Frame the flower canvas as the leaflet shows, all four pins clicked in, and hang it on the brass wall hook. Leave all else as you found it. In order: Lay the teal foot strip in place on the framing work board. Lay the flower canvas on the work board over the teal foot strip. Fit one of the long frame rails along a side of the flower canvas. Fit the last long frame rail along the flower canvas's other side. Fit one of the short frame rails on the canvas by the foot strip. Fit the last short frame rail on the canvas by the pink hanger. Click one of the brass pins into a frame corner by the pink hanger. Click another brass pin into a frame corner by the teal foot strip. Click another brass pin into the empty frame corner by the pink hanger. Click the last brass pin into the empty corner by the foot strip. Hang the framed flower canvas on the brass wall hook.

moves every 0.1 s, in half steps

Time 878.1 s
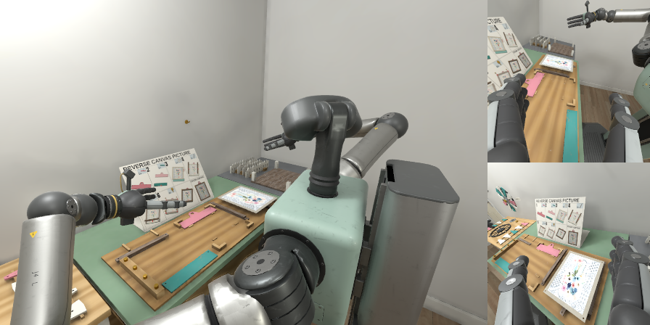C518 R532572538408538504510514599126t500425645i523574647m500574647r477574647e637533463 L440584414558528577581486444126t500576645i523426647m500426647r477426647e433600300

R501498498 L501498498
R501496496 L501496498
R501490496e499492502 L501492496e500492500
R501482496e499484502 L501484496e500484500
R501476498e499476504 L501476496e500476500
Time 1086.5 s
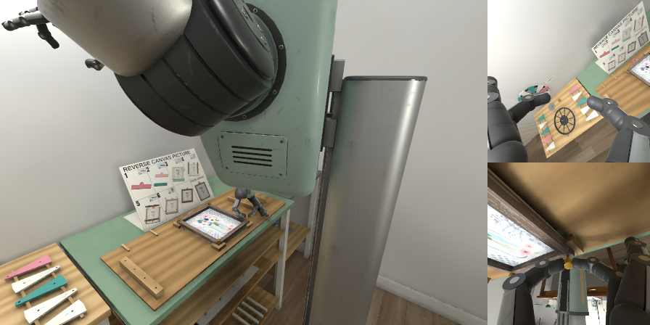C518 R507640480512588454593507537008t500486628i523588640m500511630r477589640e532509505 L405485393445565553583552521053t500536632i523397629m500466634r477398629e436431281

Ri500493504r500496502
R501498496506500502500i500493504r500496502
R501498496511500504500i500494503r500495502
R502496494517500505500
R502496494519500505500r500495502
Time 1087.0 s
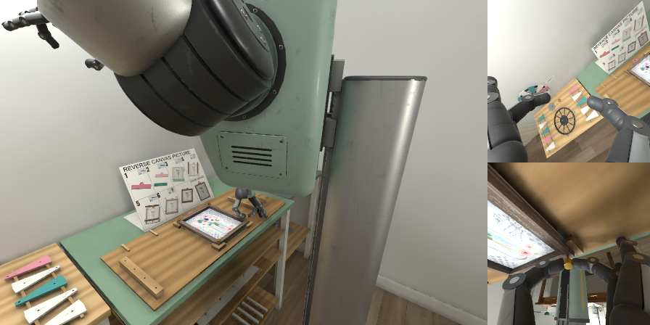C518 R507640480510591461592506538008t500486629i523579645m500511630r477582643e535507505 L405485393445565553583552521053t500536632i523397629m500466634r477398629e436431281

R502496494519502505500
R503496493521502506500
R500496494521500506500
R502498494519500505500
R503498493521500506500
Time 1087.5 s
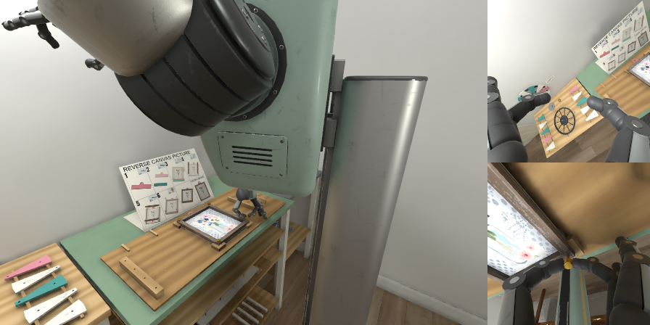C518 R507640480505598479592503538008t500486629i523578645m500511630r477579644e540505505 L405485393445565553583552521053t500536632i523397629m500466634r477398629e436431281

R503498493521500506500
R501498492521502506500
R502498494519502505500
R502498494517500505500
R502498494516500504500
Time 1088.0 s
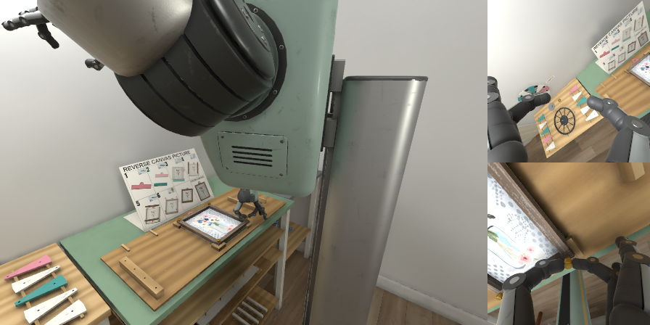C518 R507640479500600498592501538008t500486629i523578645m500511630r477579644e542505505 L405485393445565553583552521053t500536632i523397629m500466634r477398629e436431281

hold
hold
hold
R501502498t500508495i500503499m500486492r500502499
R501506498t500514491i500503498m500478485r500503499
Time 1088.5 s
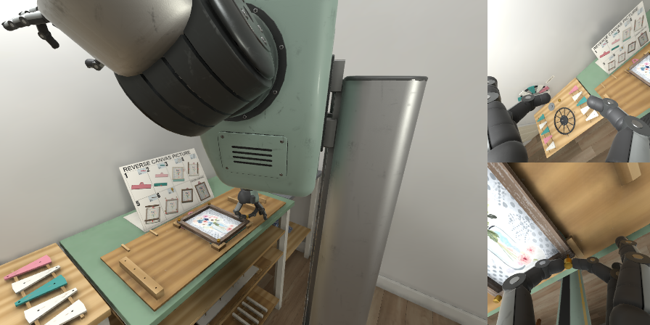C518 R507640479499600501593500538007t500486629i523579645m500511630r477579644e542505505 L405485393445565553583552521053t500536632i523397629m500466634r477398629e436431281

R501508498t500516489i500501499m500476482r500501500
R501510498t500517489i500499500m500476483r500499501
R501510498i500498501r500497501
R501508498t500516490
Ri500498501
